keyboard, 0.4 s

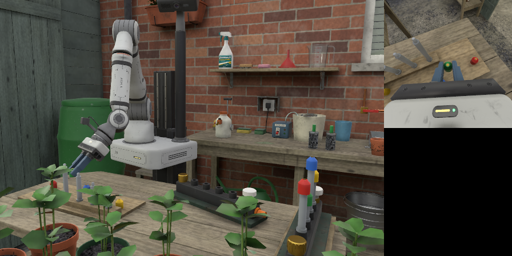R -383 291 976, -55 67 -49, -68 -2 74, 20. Camera 373, 0 15 99, 100 -1 0

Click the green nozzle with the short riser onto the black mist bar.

> d62 r29 s65 q11 x19
